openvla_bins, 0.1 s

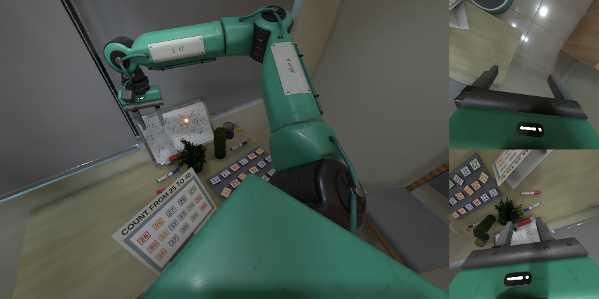R -250 -89 523, 0 71 71, -92 27 -27, 50. L -664 250 4, 0 70 71, -64 55 -54, 110. Base. Head -50 45. Camera 1484, 0 -70 -71

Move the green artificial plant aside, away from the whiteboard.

136 130 148 128 137 138 115 128 128 128 128 128 128 255 128 128 128 128 128
